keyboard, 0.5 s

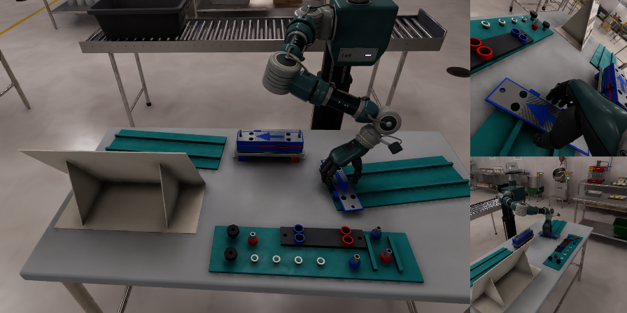R 301 720 692, 1 99 -11, -99 0 -12, 67, tips 15 6 125, 21 87 126, 4 87 126, -12 88 122, -27 90 109. Base. Camera 751, -2 66 75, 100 4 0

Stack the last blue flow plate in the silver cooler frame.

> f1 x28 thumb 0 12 0 index 0 -11 0 middle 0 -6 0 ring 0 -11 0 little 0 -10 0
